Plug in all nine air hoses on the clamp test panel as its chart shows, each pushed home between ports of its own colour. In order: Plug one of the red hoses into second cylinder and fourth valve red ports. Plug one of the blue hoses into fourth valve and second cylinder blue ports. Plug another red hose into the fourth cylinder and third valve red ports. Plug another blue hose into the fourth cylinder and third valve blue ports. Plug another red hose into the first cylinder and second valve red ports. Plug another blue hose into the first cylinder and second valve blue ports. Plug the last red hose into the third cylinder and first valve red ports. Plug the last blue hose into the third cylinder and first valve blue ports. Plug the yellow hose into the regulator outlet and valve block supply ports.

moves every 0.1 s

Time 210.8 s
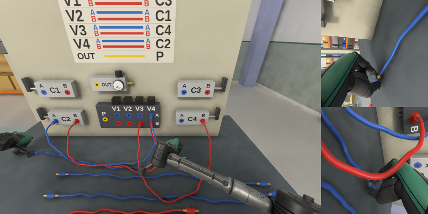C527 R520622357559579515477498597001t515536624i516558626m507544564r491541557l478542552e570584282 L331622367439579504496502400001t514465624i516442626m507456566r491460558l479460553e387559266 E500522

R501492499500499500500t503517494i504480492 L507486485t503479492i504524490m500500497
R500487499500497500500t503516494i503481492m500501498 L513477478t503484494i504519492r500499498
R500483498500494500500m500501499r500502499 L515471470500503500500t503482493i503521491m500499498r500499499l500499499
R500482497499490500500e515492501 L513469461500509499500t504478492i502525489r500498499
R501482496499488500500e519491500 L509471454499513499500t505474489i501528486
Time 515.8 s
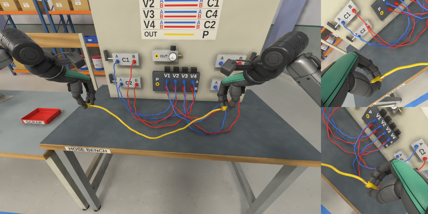C532 R555565347507600501484500599009t516535624i524559625m507559625r490543556l478542551e605563273 L435564350499600499485499401009t515465624i524442626m506441625r490458556l478459551e381541262 E500528

R493541518501507500500 L483540526501497500500t501482493r500499500
R494541517501507500500 L483541525501497500500
R495542516501507500500 L483542524501497500500
R494543516500507500500 L483542523501496500500e505510506
R495543515500507500500 L484544522501496500500e505511505
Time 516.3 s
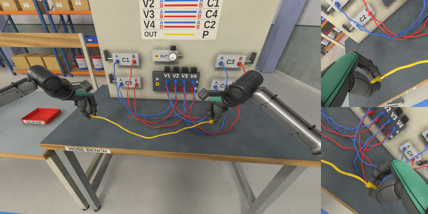C532 R552588357507600500497500600009t516535624i524559625m507559625r490543556l478542551e601571273 L426586363500600499491499400009t514466624i524442625m506441625r490457556l478459551e383548265 E500528

R496543513501507500500 L485544521501497500500e507512507
R497544512501507500500 L487546518501497500500e508513508
R498543510501506500500 L488545516
R499540507 L490541512501498500500
R500534504 L493536509
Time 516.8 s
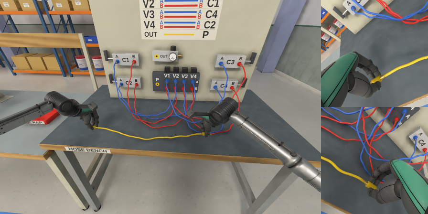C532 R550611363507600499507500600009t516535624i524559625m507559625r490543556l478542551e596579271 L419610372500600500495500400009t514466624i524442625m506441625r490457556l478459551e387555269 E500528

R501526502 L495528505t503481494
R501519501 L497522502
R500513500 L498514501
R500508500 L500509500
R500504500 L500504500
